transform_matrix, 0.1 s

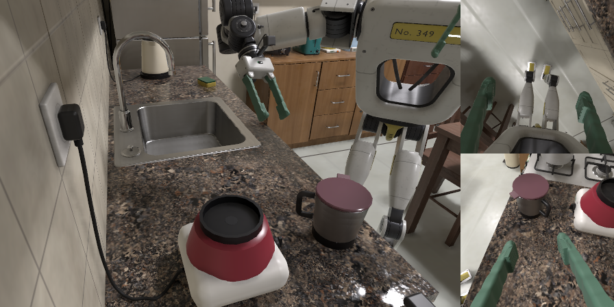R 585 -331 1131, 44 60 -67, 88 -45 17, 62. L 347 78 1281, 0 0 -100, 0 -100 0, 124. Camera 1308 -104 1438, -78 -38 -50, -45 89 2
right matrix: 0.196 0.878 0.437 0.585 0.667 -0.446 0.597 -0.331 0.719 0.174 -0.673 1.131; gripper: 0.062
left matrix: 1.000 0.001 0.000 0.347 0.001 -1.000 0.001 0.078 0.000 -0.001 -1.000 1.281; gripper: 0.124

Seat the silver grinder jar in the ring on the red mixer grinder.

right matrix: 0.080 0.935 0.347 0.621 0.749 -0.286 0.598 -0.306 0.658 0.212 -0.723 1.123; gripper: 0.053
left matrix: 1.000 0.000 -0.001 0.346 0.000 -1.000 -0.001 0.078 -0.001 0.001 -1.000 1.281
